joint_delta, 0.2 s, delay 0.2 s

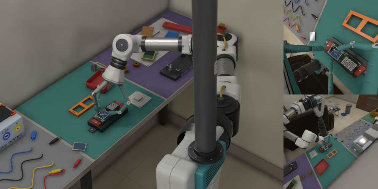R joints 91 72 -93 91 -63 70 -73, 552 -275 42, 5 51 -86, -9 -85 -51, 48, tips 0 -30 167, 26 15 167, -26 15 167. Torso joints 253. Camera -267 786 1248, 40 -66 -63, -85 -53 2

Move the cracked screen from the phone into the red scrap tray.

R482497497495499483488501t500500500i500500500m500500499
